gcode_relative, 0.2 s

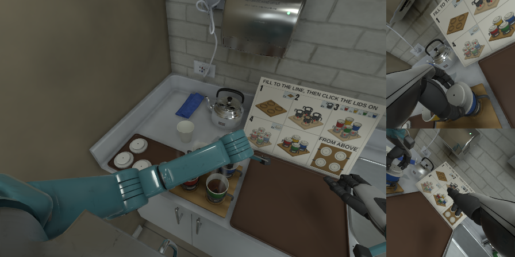R 408 -228 203, 25 5 -97, 95 20 26, 0, tips 65 95 80, 23 80 105, 4 84 111. L 491 79 121, 1 0 -100, -94 -34 0, 58, tips 15 -9 124, 24 -83 125, 6 -83 125. Base. Head 25 47. Camera 91 34 676, 62 29 -73, 42 -91 0

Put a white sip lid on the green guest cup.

T2 G91 G1 X0.1 Y0.1 Z3.1 A0.0 B0.0 C0.0 S61.6
T2 M100 (thumb) 0.0 0.9 0.0
T2 M100 (index) 0.0 -1.1 0.0
T2 M100 (middle) 0.0 -1.1 0.0
